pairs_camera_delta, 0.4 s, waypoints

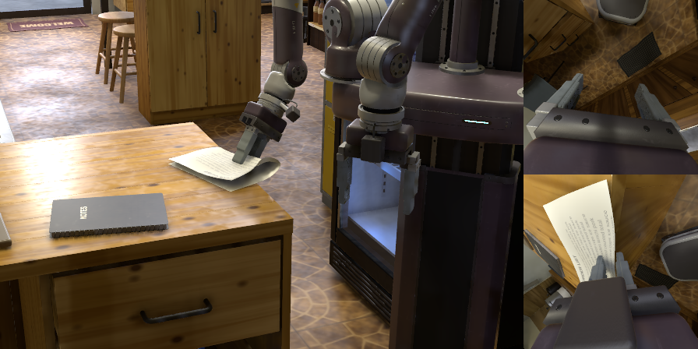R -39 -29 1821, -45 89 -7, 60 36 71, 22. L 181 39 1313, 0 93 36, 92 15 -37, 94. Camera 1541, 0 -93 -36

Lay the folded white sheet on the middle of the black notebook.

R: position x=-7 y=-9 z=-10 rotation rx=+0.2 ry=+0.3 rz=-0.7 grip=-15 | L: position x=-1 y=+0 z=+0
